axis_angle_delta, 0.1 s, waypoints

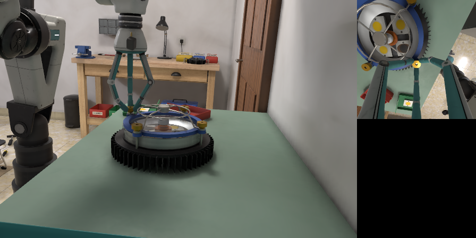R 381 -162 101, 0 0 -100, -96 27 0, 17, tips 0 -14 199, 13 6 199, -15 8 199. Base. Camera 552 -909 294, -5 96 -28, 100 7 4

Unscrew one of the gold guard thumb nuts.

position: 0.0 0.2 -0.1; rotation: 0.00 -0.01 1.00 61.4; gripper: 0.4; thumb: 0.0 1.6 -0.5; index: -2.1 -0.9 -0.8; middle: 2.0 -1.1 -0.8
base: 0.0 0.0 0.0
